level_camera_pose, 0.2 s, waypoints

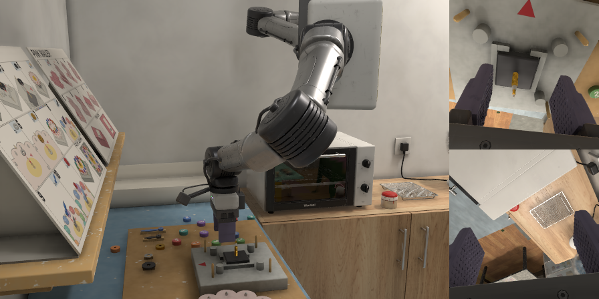R 451 54 1896, 0 100 0, 27 0 96, 94. L -5 421 1012, 0 100 0, -17 0 98, 60. Base. Camera 542, 0 21 98, 100 1 0
R613514724500600500527500596094 L499605503500600500483500598060 B500500500

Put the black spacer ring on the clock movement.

L487607505500600500483500598046
